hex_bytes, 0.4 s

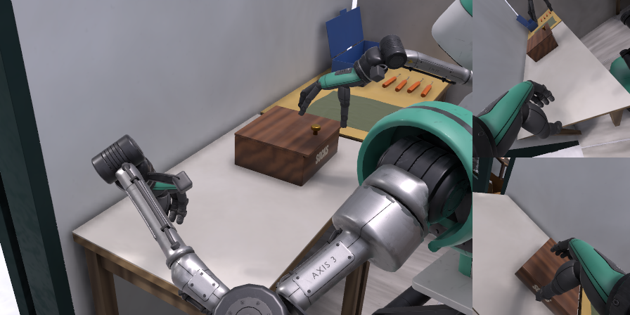R 216 516 1145, -18 98 5, -93 -19 31, 90, tips 15 -6 125, 21 100 126, 4 99 125, -12 99 122, -27 98 106. L -123 575 774, 0 100 1, -40 1 -91, 46, tips 15 -16 124, 21 -77 125, 4 -78 125, -12 -78 121, -28 -80 109. Base. Camera 1504, 0 48 88, 100 -1 0

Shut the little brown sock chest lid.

done
